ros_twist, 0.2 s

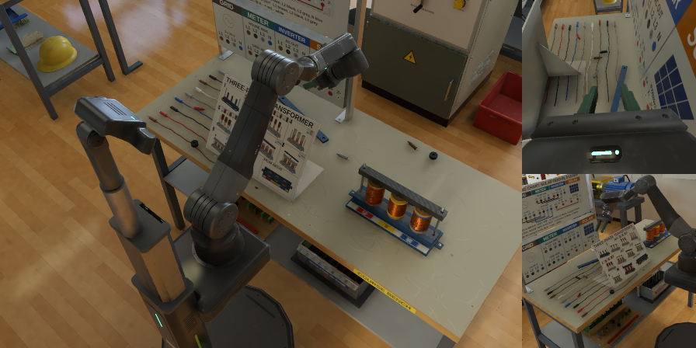R 696 130 235, -4 72 -69, 100 5 -1, 42. Base. Camera -432 -712 1437, 45 45 -77, 66 -75 -5

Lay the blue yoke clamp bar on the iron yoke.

twist: {linear: {x: 0.044, y: 0.107, z: -0.048}, angular: {x: 0.00, y: 0.00, z: -0.71}}
gripper: {position: 0.042}
cmd_vel: {linear: {x: 0.000, y: 0.000}, angular: {z: 0.00}}
